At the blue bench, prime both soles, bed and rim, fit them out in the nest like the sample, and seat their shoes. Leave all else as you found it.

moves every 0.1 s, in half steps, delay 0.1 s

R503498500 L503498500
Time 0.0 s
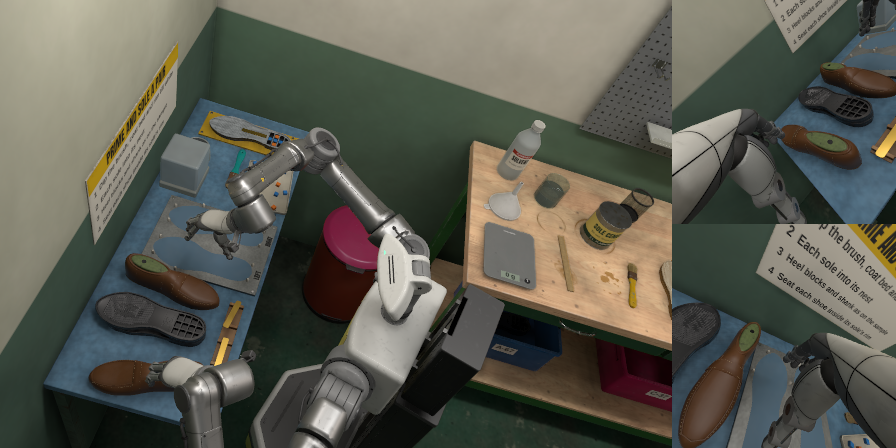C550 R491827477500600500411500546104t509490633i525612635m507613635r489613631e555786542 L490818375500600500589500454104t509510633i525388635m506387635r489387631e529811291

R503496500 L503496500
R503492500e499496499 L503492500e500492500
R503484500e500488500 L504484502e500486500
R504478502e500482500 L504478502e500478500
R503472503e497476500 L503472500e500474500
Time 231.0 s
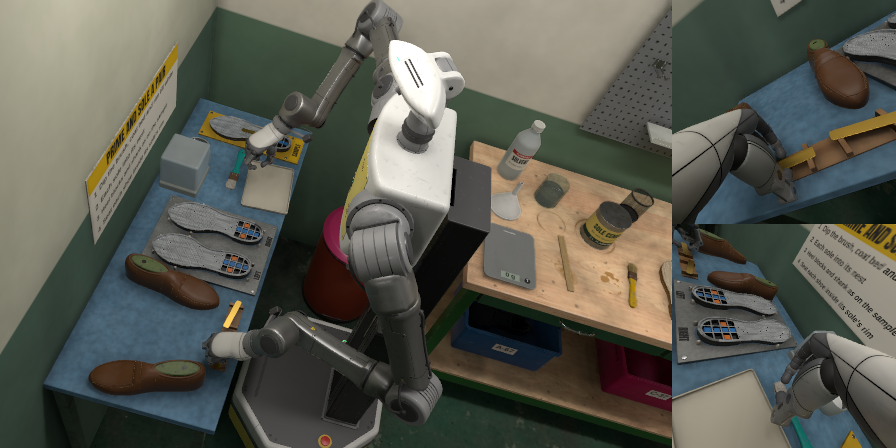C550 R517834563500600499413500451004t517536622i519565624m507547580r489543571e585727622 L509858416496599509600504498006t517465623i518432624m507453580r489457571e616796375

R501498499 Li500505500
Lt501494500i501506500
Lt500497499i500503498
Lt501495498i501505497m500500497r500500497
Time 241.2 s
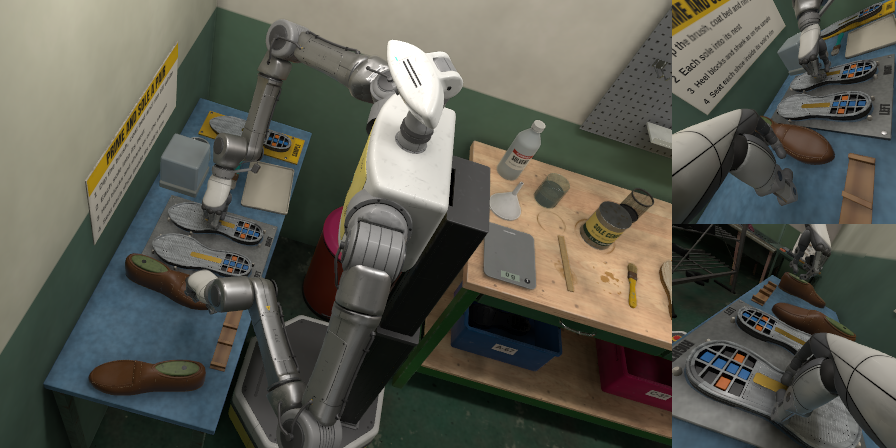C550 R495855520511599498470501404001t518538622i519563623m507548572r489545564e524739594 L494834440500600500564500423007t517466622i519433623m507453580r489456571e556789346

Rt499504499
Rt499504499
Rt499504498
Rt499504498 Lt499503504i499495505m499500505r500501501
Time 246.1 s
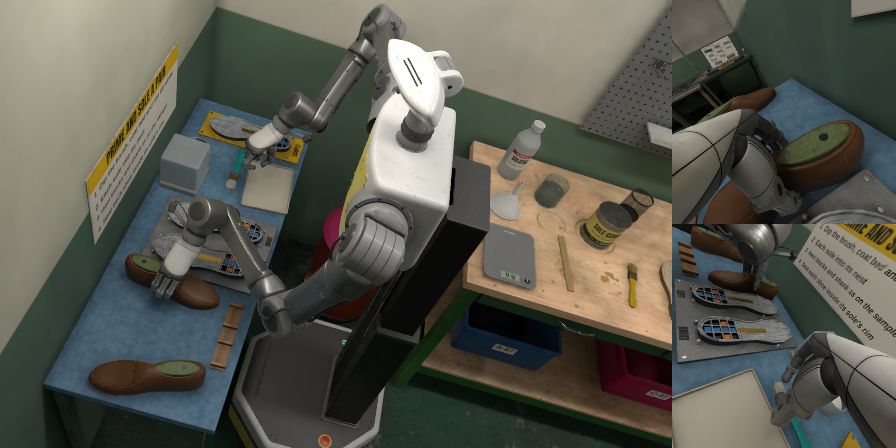C550 R517834563500600500413500451006t517534622i519567623m507547580r489543572e590730622 L465851464480598506528500596065t512490634i525409635m506408635r489408631e544808423

Lt501495500i500505500m500505500r500505500
Lt501496500i500505500m500505500r500505500
Lt501496500i500505500m500505500r500505500
Lt500501500i500505500m500505500r500505500
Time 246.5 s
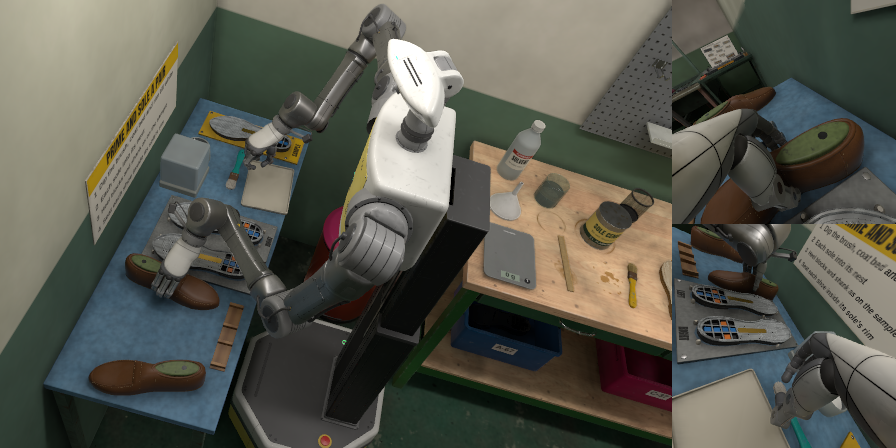C550 R517834563500600500413500451006t517534622i519567623m507547580r489543572e590730622 L465852464480598506529500596054t513485634i525415635m506415635r489414631e544808423

Li500505500m500505500r499500500
Li500505500m500505500r500499500
Li500505500m500500499r500499500
Lt501490499i500504499m500503499r500501500
Lt502472495i499513497m500507498r500504500
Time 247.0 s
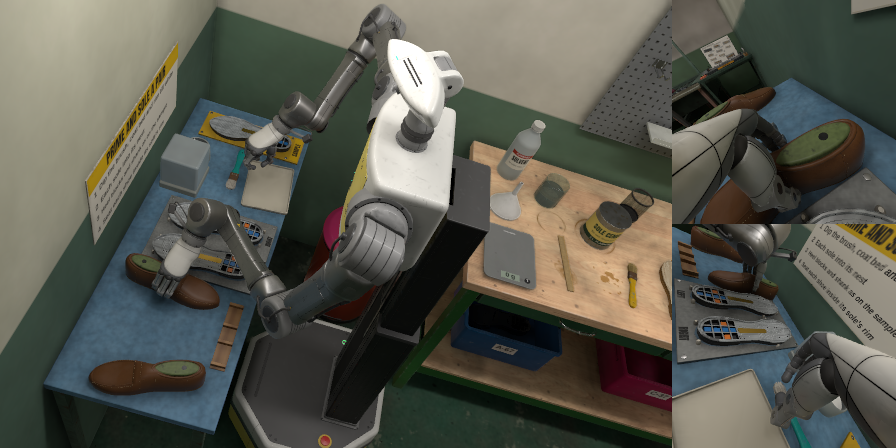C550 R517834563500600500413500451006t517534622i519567623m507547580r489543572e590730622 L465852464480598506529500596051t513486634i525421636m506418635r489414631e544808423

Lt504456488i498522494m500512497r500506499
Lt505454485i498525492m500514496r500507499
L502496496t505454485i498527492m500516496r500507499
L502486496t504456484i498528491m500517495r500507499
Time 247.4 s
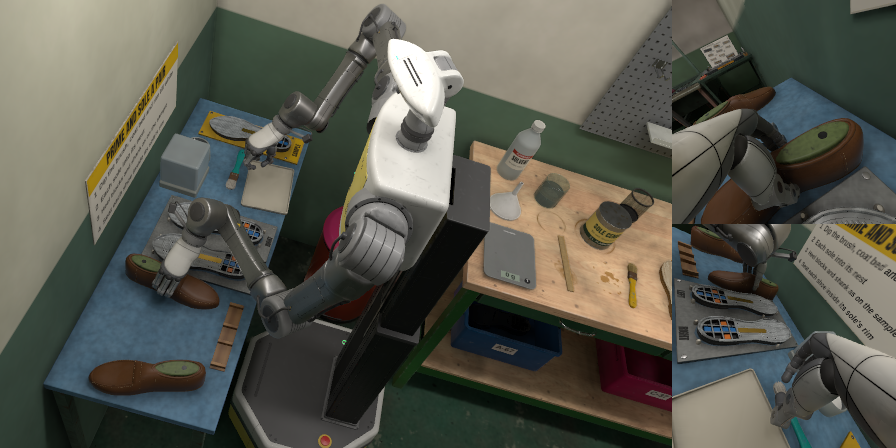C550 R517834563500600500413500451006t517534622i519567623m507547580r489543572e590730622 L465852464480598506529500596043t514480634i525422635m507420635r488417631e544808423

L501472499t504457485r500507499
L501452501500502500500t504457484i497525492
L504436502500506500500t504457484r500507499e486496497
L510446510500522500500t504456484m499514496
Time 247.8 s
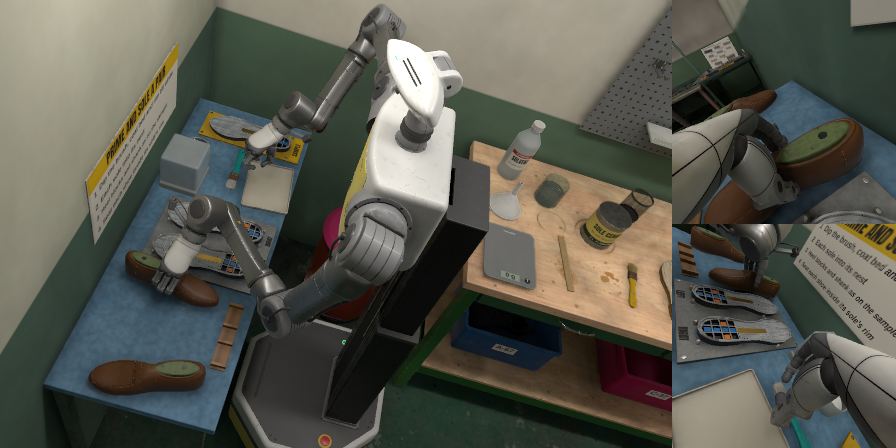C550 R517834563500600500413500451006t517534622i519567623m507547580r489543572e590730622 L465845464480598507530500595040t514479634i525424635m507422635r488420631e543808423

L515468522500538500500t504457484
L519484526500546500500t504457484
R503498497 L520488528500550500500t504457484
L520488530500552500500t504457484e492502456
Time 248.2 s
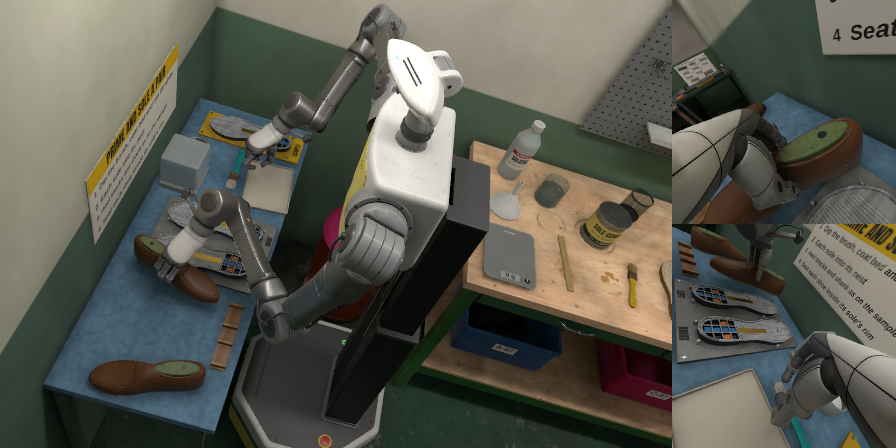C550 R517834563500600500413500451006t517534622i519567623m507547580r489543572e590730622 L469839470483598512559500580040t514479634i525424635m507423635r488420631e543809415

L520490530500552500500t503457484e485498454
L517490530500552500500t503457484
L517490530501552499500t503457484
L520488530501552499500t503457484
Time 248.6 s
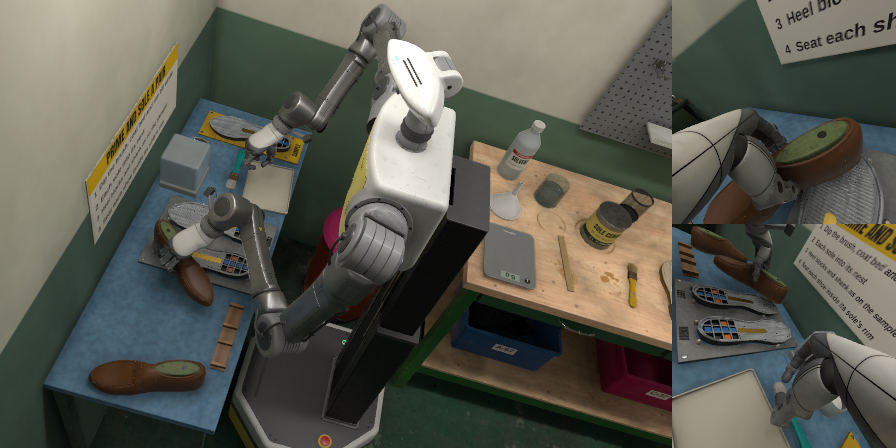C550 R517834563500600500413500451006t517534622i519567623m507547580r489543572e590730622 L473838477489598517586501551040t514479634i525424635m507423635r488420631e541809406

L520488530501554499500t503457484e474490461
L519490532500554500500t503457484e467486459
L517490530500552500500t503457484e467484465
L517490530500552497500t503457484e464482468
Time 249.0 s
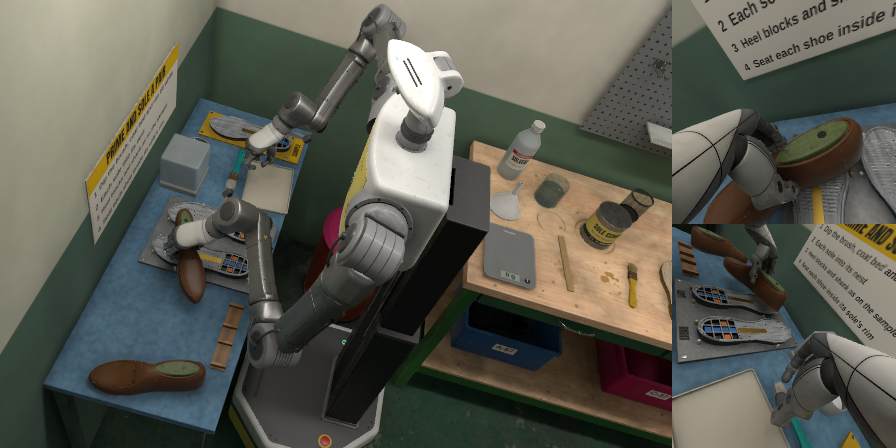C550 R517834563500600500413500451006t517534622i519567623m507547580r489543572e590730622 L477837485496598519599501514040t514479634i525424635m507423635r488420631e535806397

L519490532500552497500t502457484e461480470
L519490532501552499500t502457484e458476473
L519492532501552499500t502457484r501507499e456474476
L516494532500552500500t502457484m499514495e451472480
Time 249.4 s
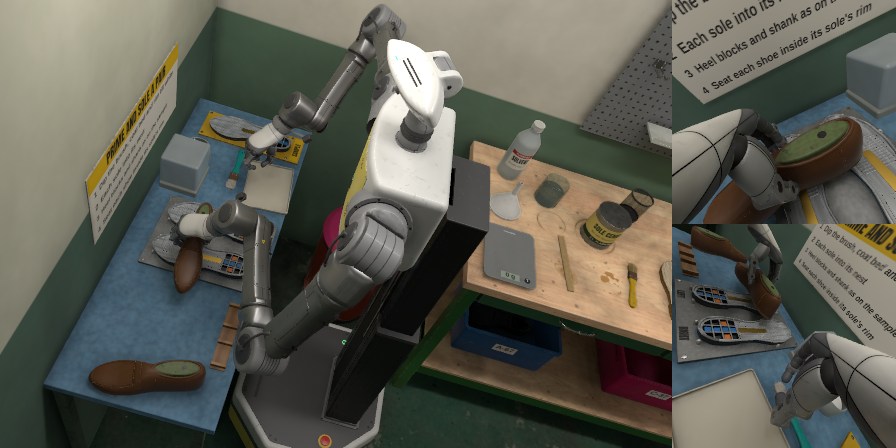C550 R517834563500600500413500451006t517534622i519567623m507547580r489543572e590730622 L482836492505598518597500474040t514479634i525424635m507423635r488420631e527801392

L516494532501552501500t502457484e448470486
L517496533501552499500t502457484e447466490
L519496532501552499500t502457484m500514495e444464495
L517496533501552499500t502457484e441460501
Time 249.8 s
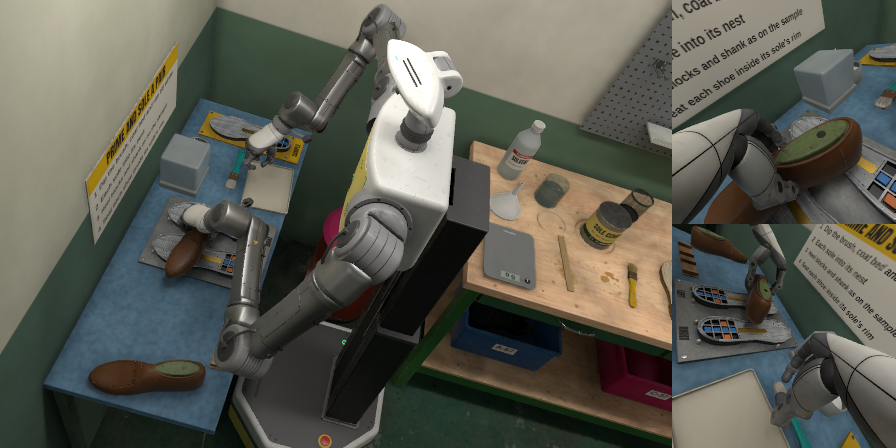C550 R517834563500600500413500451006t517534622i519567623m507547580r489543572e590730622 L486837500511598514579500439040t514479634i525424635m506423635r489421631e516795389

L517496533500552500500t502457484e439456508
L517496533500552500500t501457484e436452516
L517498533501552499500t501457484e434450521
L517496533501552499500t501457484e434444529
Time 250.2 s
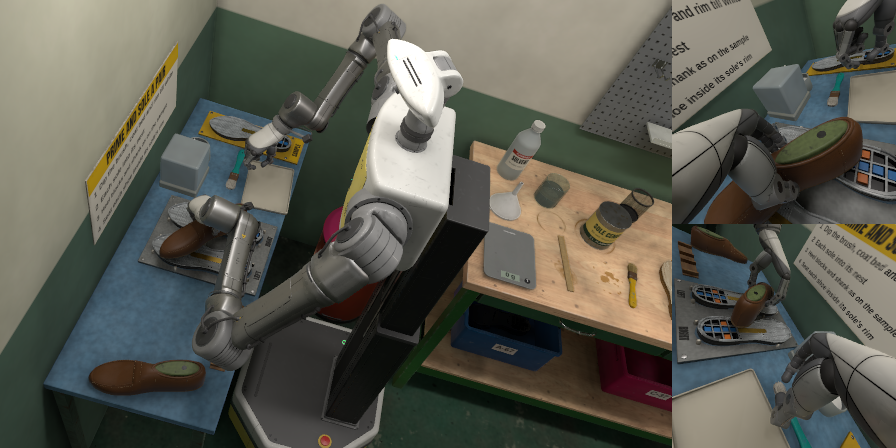C550 R517834563500600500413500451006t517534622i519567623m507547580r489543572e590730622 L490838506515598509553500415040t514480634i525424635m506423635r489421631e503786392

L516496534500552500500t501457484e432438539
L517496536501552501500t501457484e433434549
L520496536500552500500t501457484
L519494535500552500500t501457484
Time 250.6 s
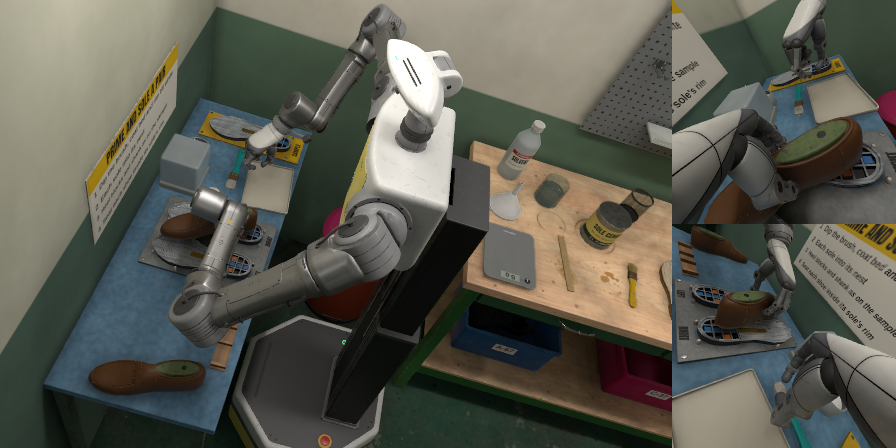C550 R517834563500600500413500451006t517534622i519567623m507547580r489543572e590730622 L494839515518598501511500401040t514480634i525424635m506423635r489421631e490772402

L516496534500548500500t501457484
L512502524501536499500t501457484
L508506514501522499500t501457484
L503502506t500457484i498524493r500507498
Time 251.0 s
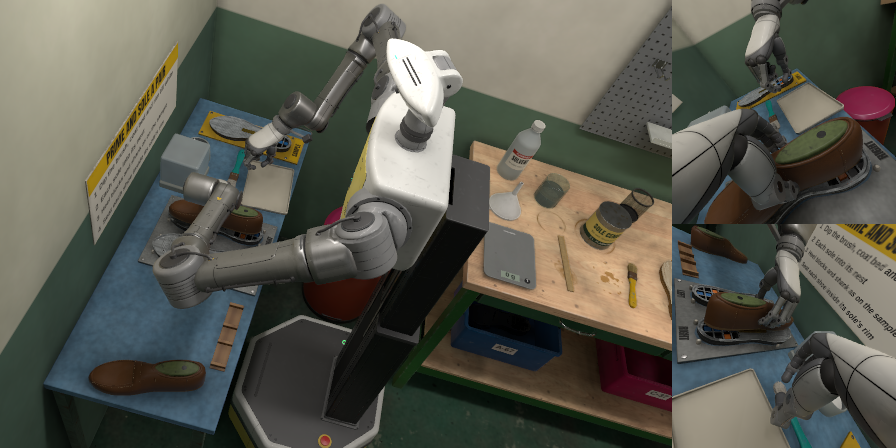C550 R517834563500600500413500451006t517534622i519567623m507547580r489543572e590730622 L497840520518598497485500401040t514480634i525424635m506423635r489421632e483762413

Lt500457484
Lt500457484
L501494499t500457484
L503496500t500457484r500506499
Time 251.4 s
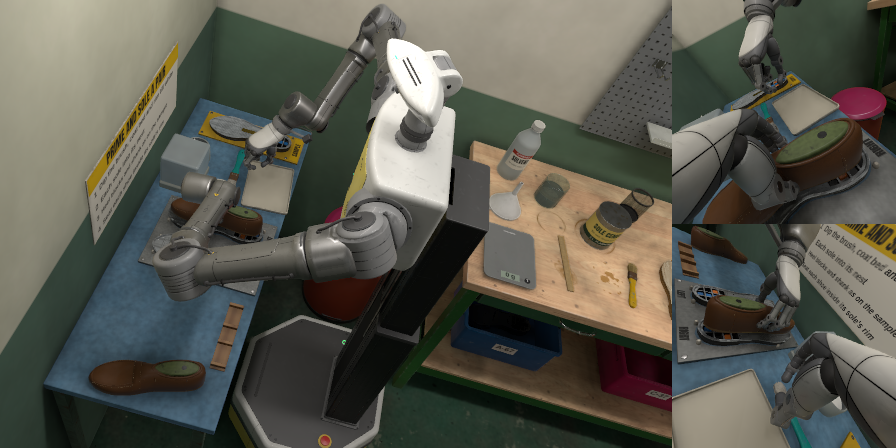C550 R517834562500600500413500451006t517534622i519567623m507547580r489543572e590730622 L497841520518598497483500402040t514480634i525424635m506423635r489421631e483762414

L503502500500502503500t500457484
L503510500t500457484
L503510500t500457484
L501506499t500457484
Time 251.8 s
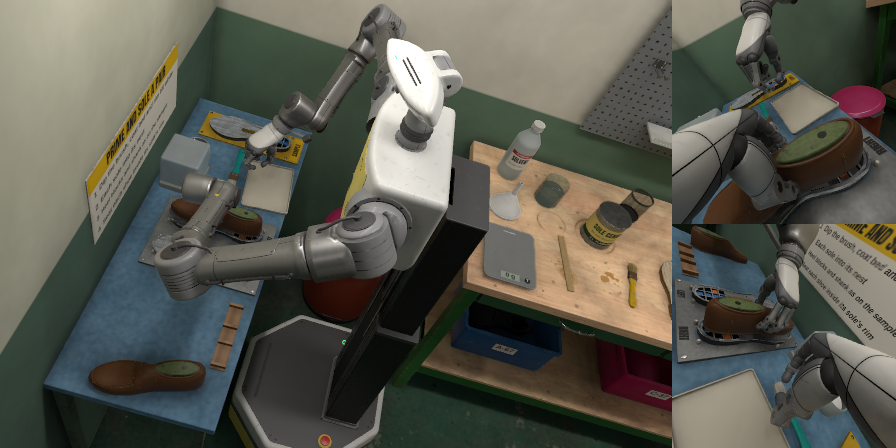C550 R517834563500600500413500451006t517534622i519567623m507547580r489543572e590730622 L497844521517598497482500402040t514480634i525424635m506423635r489421631e484764415

L500506497t500457484
L500506497t500457484
L501506499t499457484
L503508497t499457484
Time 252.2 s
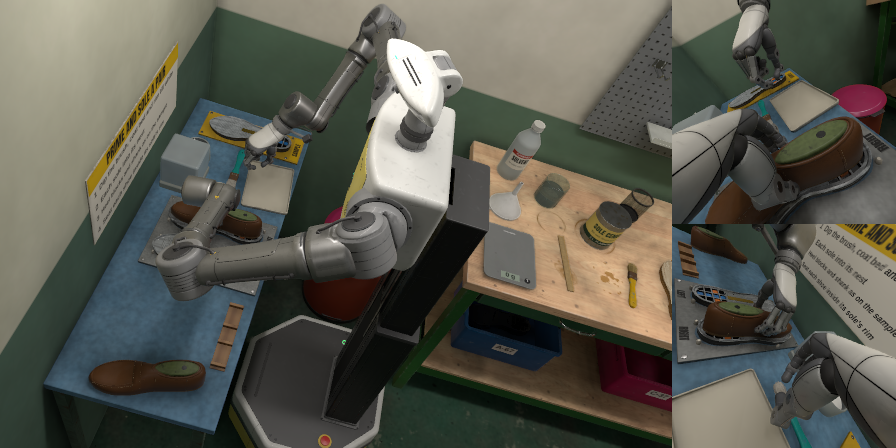C550 R517834563500600500413500451006t517534622i519567623m507547580r489543572e590730622 L497845521517598497482500402040t514480634i525424635m506423635r489421631e484764416

L503508497t499457484i498523492
Lt499457484
Lt499457484r500507498
Lt499457484
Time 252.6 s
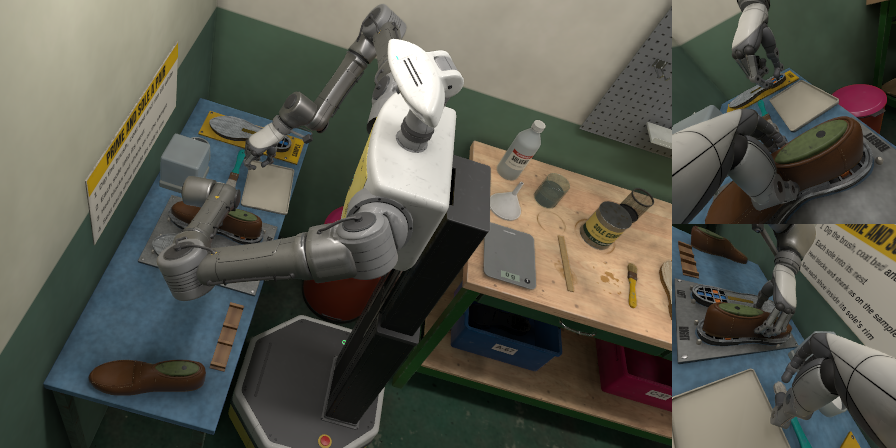C550 R517834563500600500413500451006t517534622i519567623m507547580r489543572e590730622 L497846521517598497482500402040t514480634i526425635m506423635r489421631e484765416

Lt499457484
Lt498477495i498512498m500507498r500503499
L502496496t500499500i500500501m500500501r500500501
L502492496t500501500i500499500m500499500r500499500
hold
Lt500499499i500500499m500500499r500499499
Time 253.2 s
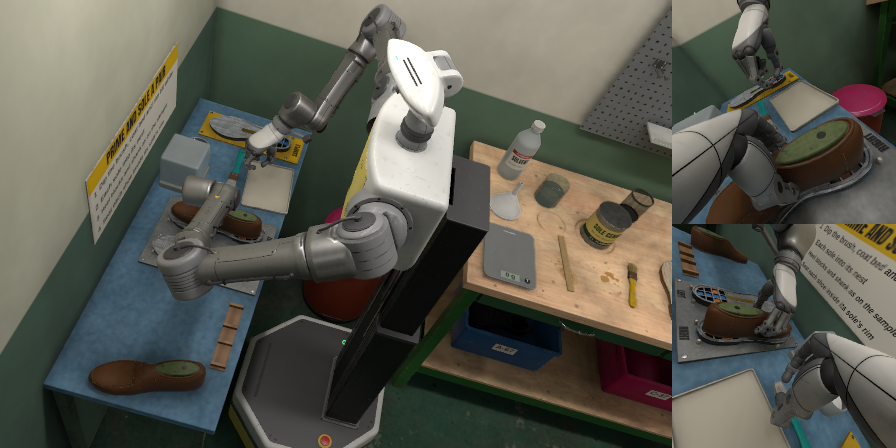C550 R517834563500600500413500451006t517534622i519567623m507547580r489543572e590730622 L497845521517598497482500402045t513483634i526423636m506421636r489419632e484764416

L502496496t500499500m500499500r500499500
L503476497t500502500i500496500m500496500r500495500
L501444499t499504500i499492500m500492500r500492500
L499424490t499506500i499488500m500489500r500490500e475456485
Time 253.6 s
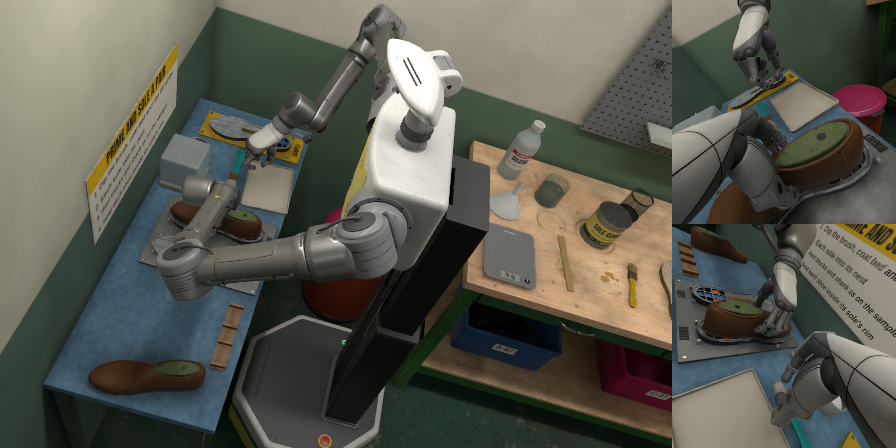C550 R517834563500600500413500451006t517534622i519567623m507547580r489543572e590730622 L497839521517599497482500402052t513486634i526418635m506416636r489414631e483762414

L498422474500498500500t499507500i499489500m500489500r500490500e474454472
L494428453499496501500t499504500m500494500r500494500
L490436428500496503500m500498500r500498500
L485446410500494503500r500501500
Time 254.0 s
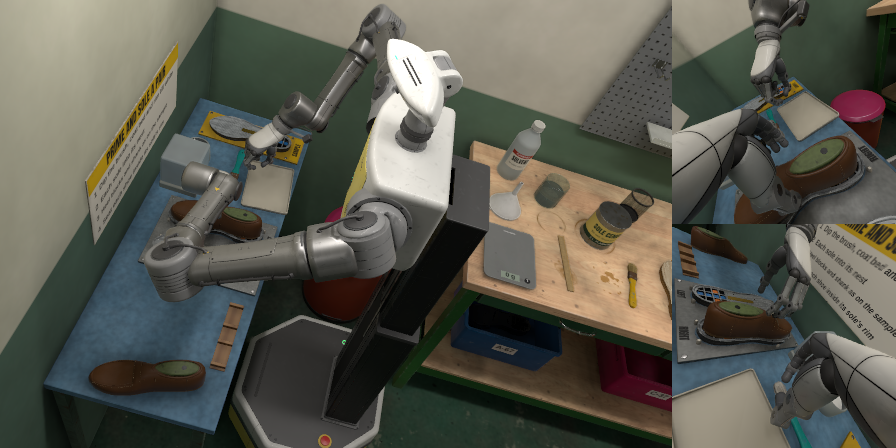C550 R517834563500600500413500451006t517534622i519567623m507547580r489543572e590730622 L495824512515599497484500401069t512492634i525407635m506406636r489405631e478753402

L483462400500494503500
L484478398500494503500
L482492393500494503500
L481502392500494503500
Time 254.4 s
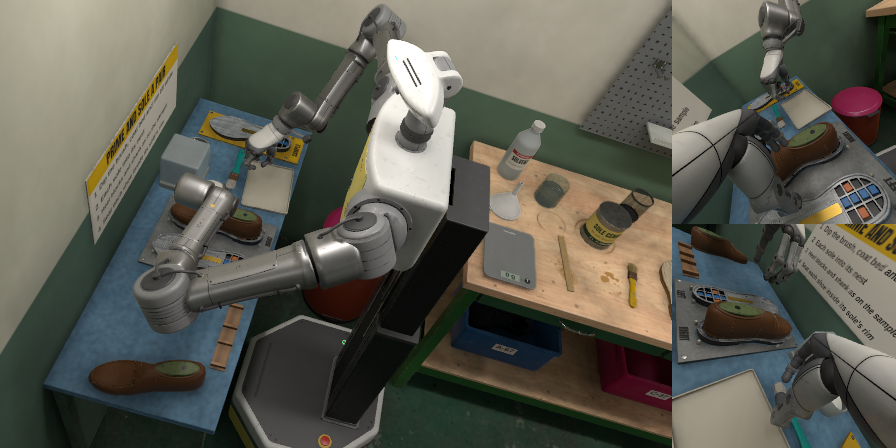C550 R517834563500600500413500451006t517534622i519567623m507547580r489543572e590730622 L491818490512599499489500401069t512492634i525407635m506406636r489406631e481747380

L482508390498492504500
L482508390498492504500
L482506390499494501500e534458416
L481506392500494503500e535450423
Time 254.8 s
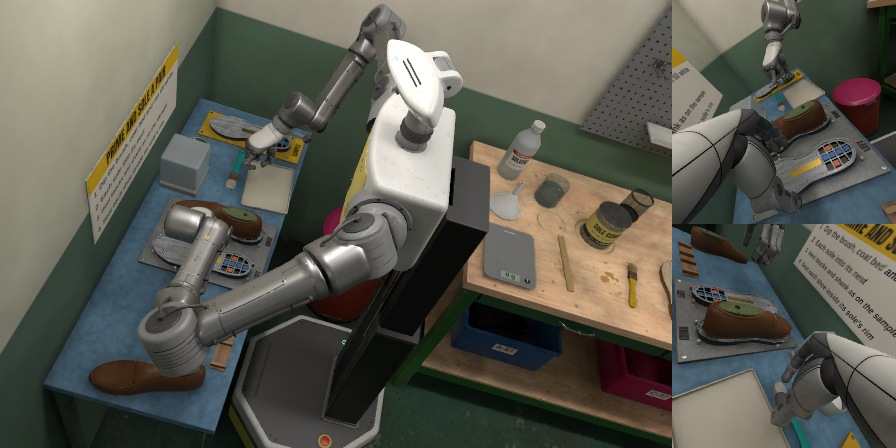C550 R517834563500600500413500451006t517534622i519567623m507547580r489543572e590730622 L487820469509600499494500400069t512492634i525407635m506406636r489406631e489741359

L481506392498494504500e541454426
L482508390498492504500e545454431
L482508393498492504500e543450438
L482506393498494504500e541450448
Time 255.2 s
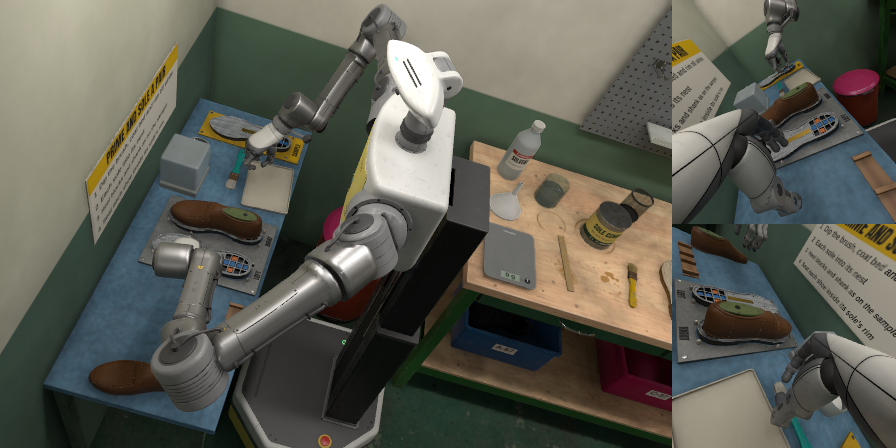C550 R517833562500600500413500451006t517534622i519567623m507547580r489543572e590730622 L482822443506600500501500400069t512492634i525407635m506406636r489406631e499731343

L482506393500494503500
L481508395500492503500
L481514395498492504500
L483526400498494504500
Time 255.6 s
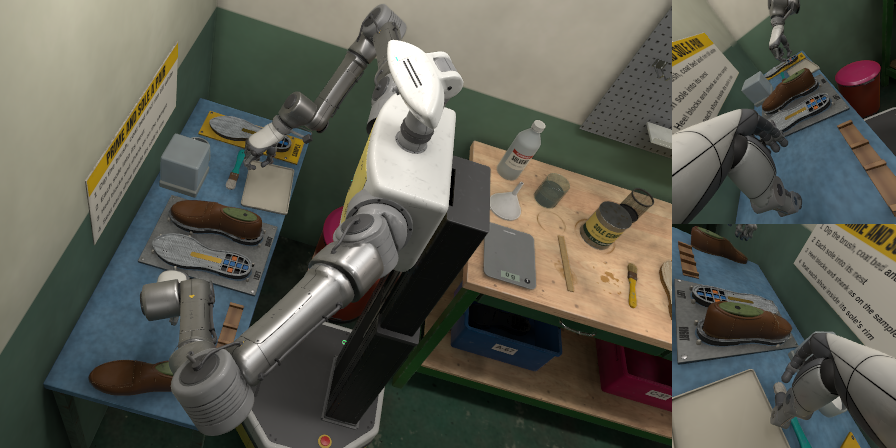C550 R517833562500600500413500451006t517534622i519567623m507547580r489543572e590730622 L477823423504600500505500400069t512492634i525407635m506406636r489406631e509720333

L485542408498494504500
L483554412498494504500
L484562413500494503500
L491550435
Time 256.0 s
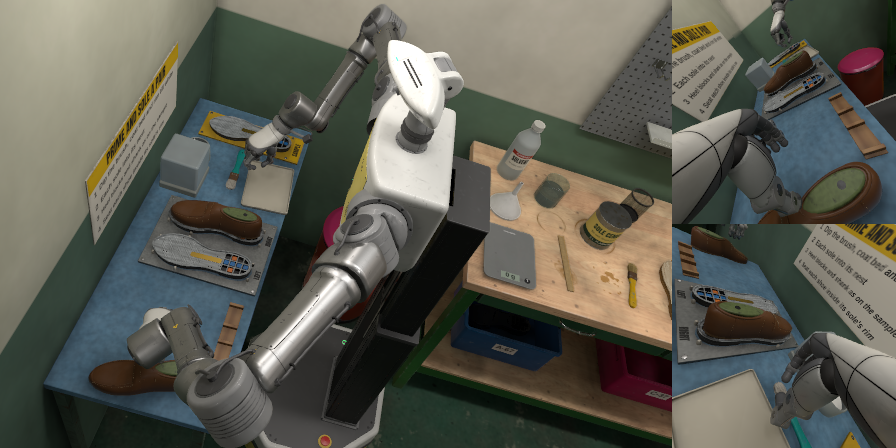C550 R517833562500600500413500451006t517534622i519567623m507547580r489543572e590730622 L473835400500600500511500401069t512492634i525407635m506406636r489406631e514721330

L498524469
L502504493499500501500
hold
L501496501
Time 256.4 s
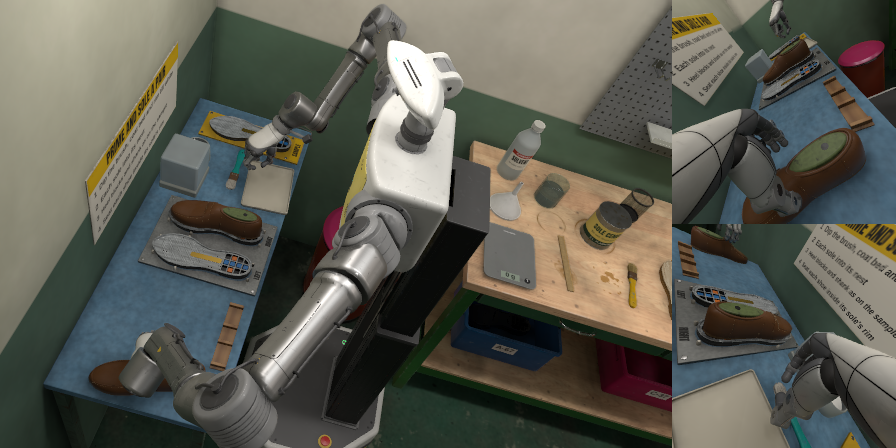C550 R517833562500600500413500451006t517534622i519567623m507547580r489543572e590730622 L472838396500600500511500401069t512492634i525407635m506406636r489406631e515723329

hold
hold
L503500500e511518495
Le524530488
